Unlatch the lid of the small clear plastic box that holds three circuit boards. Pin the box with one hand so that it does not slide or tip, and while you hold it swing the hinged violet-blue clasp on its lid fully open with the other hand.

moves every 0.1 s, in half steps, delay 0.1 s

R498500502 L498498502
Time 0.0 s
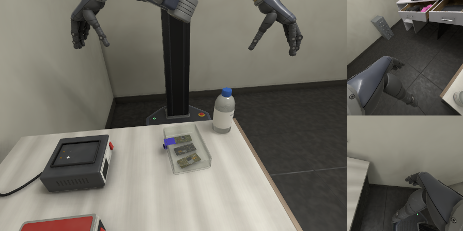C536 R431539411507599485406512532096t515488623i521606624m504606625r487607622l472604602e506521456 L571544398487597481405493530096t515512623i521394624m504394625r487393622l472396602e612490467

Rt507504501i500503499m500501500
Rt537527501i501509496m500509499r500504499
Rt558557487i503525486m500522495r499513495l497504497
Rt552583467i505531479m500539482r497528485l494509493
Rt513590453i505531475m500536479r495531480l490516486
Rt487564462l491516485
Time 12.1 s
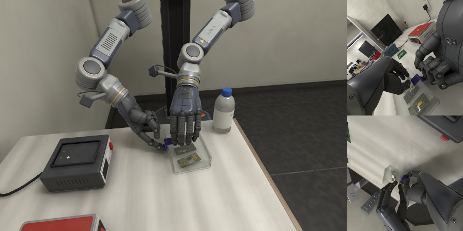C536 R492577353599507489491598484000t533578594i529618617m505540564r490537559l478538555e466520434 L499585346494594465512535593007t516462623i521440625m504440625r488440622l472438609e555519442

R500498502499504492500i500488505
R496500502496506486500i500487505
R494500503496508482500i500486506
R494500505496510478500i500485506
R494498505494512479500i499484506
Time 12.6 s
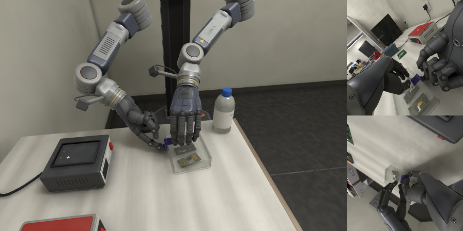C536 R490577353598494483503598483000t533578594i530617618m505540564r490537559l478538555e466522434 L499584346494594465512535593007t516462623i521440625m504440625r488440622l472438609e555519442

R496496504494510483500i499483506
R498496502496506486500i499482507 Lt496538503
R498494500497502490500i499481507
R498492500i499480507
R500490500i498477507
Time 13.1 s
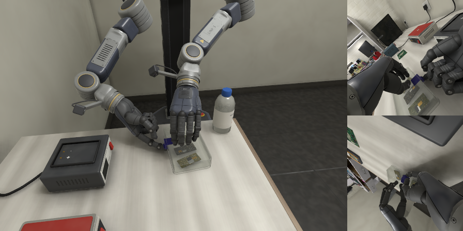C536 R488577353596483478513597480000t533578594i529617618m505540564r490538559l478538555e466524434 L499584346494594465512535593007t516462623i521440625m504440625r488440622l472438609e555519442

R498490498i498476508 L503536512
Ri498475508
Ri499474508
Ri500472508 Lt496536502
Ri500471508 L503536512
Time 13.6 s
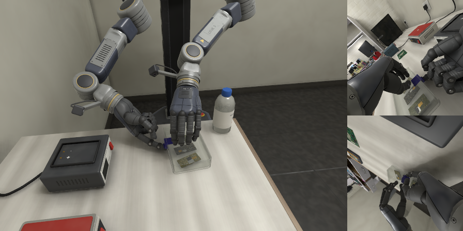C536 R488577353596483478513597480000t533578594i528617618m505540564r490537559l478538555e465524434 L499584346494594465512535593008t516463623i521440625m504440625r488440622l472438609e556518442

Ri500470508
Ri499471507 Lt498534502
Ri497480503 L497538512
R512502503 Lt503531503
R510498503500498498500 Lt505531503
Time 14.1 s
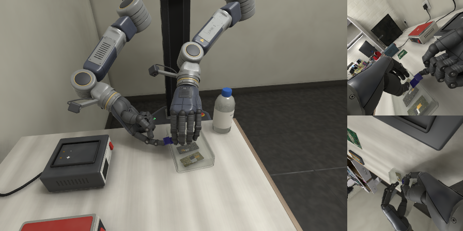C536 R486576353596484477511597479000t533578594i530602624m505540564r490537559l478538555e465523434 L499584346495594465513535593010t510466623i521440625m504440625r488440622l472438609e556518442

R508492503i496483503 L499536510t506531503
R504490502i496484503 L499534510t507530503
R502490502i496485503 Lt507530504
R498490500500498498500i497484503 Lt507529504
R496494498500496502500i497488502 Lt508528504
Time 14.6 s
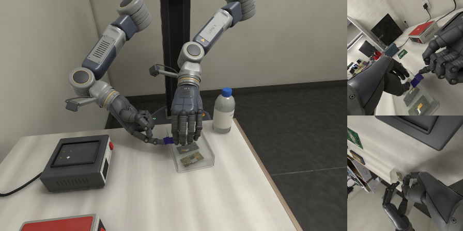C536 R486573352596483478512597479000t533578594i527594626m505540564r490537559l478538555e465522434 L500584346496594465513535593010t513466624i521440625m504440625r488440622l472438609e556518442

R494504497503496508500i499503499 L495536511
R487504495503494510500i501513497 Lt508529502
R487498495503494512500i502513497 Lt508528502
R485494494503494512500i502512497
R493494495503496510500i501509498 L493536511
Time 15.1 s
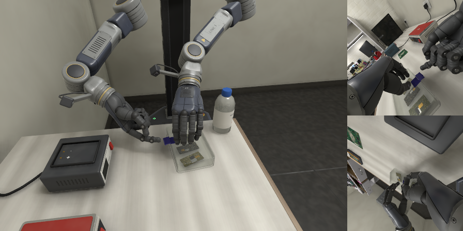C536 R484572351598491482505598481000t533578595i528603623m505540564r490537559l478538555e462521433 L500584346496594465513535593010t514466623i521440625m504440625r488440622l472438609e556518442

Lt508527503
R500502500
L491534511t508527504
Lt508526504
hold
Lt508526503
R498504496
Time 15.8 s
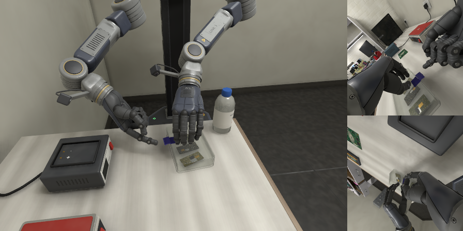C536 R483571351598495483502598482000t533578595i528610622m505540564r490537559l478538555e461520433 L500584346496594465512535593009t515465624i521440625m504440625r488440622l472438609e556518442

hold
Lt507526503
hold
hold
R498494502 L491522509t507536501i500491500m500491500r500491500l500491500
R492484505 L491508509t507547498i500482500m500485500r500487500l500485500
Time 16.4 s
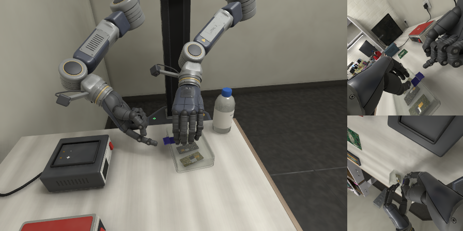C536 R483571351598495483502598482000t533578595i528610622m505540564r490537559l478538555e460520433 L500584346496594465513535593012t516466624i521439625m504439625r487439622l472437610e556518442

R487472509 L491486509t506558493i500475500m500479500r500481500l500477500
R484460516e516468496 L497466512t505559488i500473500m500477500r500477501l500475498e513474494
R482452518 L509448523t502548483i500473500m500473501r500471500l499476494
R480446520 L519426530t498512496i500478499m500474500r500475500l500483494
R482448520 L524424534t494487506r500483499l500489494
